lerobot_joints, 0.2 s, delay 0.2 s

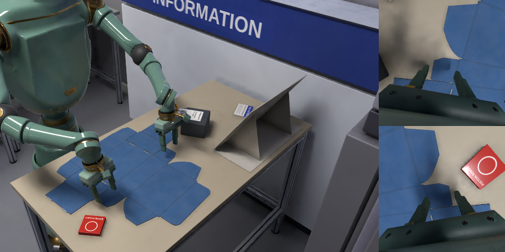R joints 60 28 -59 62 82 -88 53, 602 -246 44, 17 8 -98, -2 -100 -9, 60. L joints 66 8 -65 48 79 -86 58, 615 93 47, 16 -10 -98, -4 -99 9, 61. Torso joints 351. Base. Camera 1316 -808 961, -46 67 -58, 81 58 3
{"right_j1.pos": 59.7, "right_j2.pos": 28.1, "right_j3.pos": -58.5, "right_j4.pos": 61.6, "right_j5.pos": 82.5, "right_j6.pos": -88.0, "right_j7.pos": 53.4, "right_grip.pos": 55, "left_j1.pos": 65.7, "left_j2.pos": 7.9, "left_j3.pos": -64.9, "left_j4.pos": 47.9, "left_j5.pos": 79.1, "left_j6.pos": -86.3, "left_j7.pos": 58.4, "left_grip.pos": 56, "t1.pos": 350.6, "forward.pos": 0.0, "left.pos": 0.0, "turn_left.pos": 0.0}

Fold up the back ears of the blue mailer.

{"right_j1.pos": 59.6, "right_j2.pos": 28.1, "right_j3.pos": -58.5, "right_j4.pos": 61.6, "right_j5.pos": 81.7, "right_j6.pos": -87.2, "right_j7.pos": 53.7, "right_grip.pos": 55, "left_j1.pos": 65.3, "left_j2.pos": 8.2, "left_j3.pos": -65.0, "left_j4.pos": 48.3, "left_j5.pos": 78.3, "left_j6.pos": -85.4, "left_j7.pos": 58.4, "left_grip.pos": 56, "t1.pos": 350.7, "forward.pos": 0.0, "left.pos": 0.0, "turn_left.pos": 0.0}
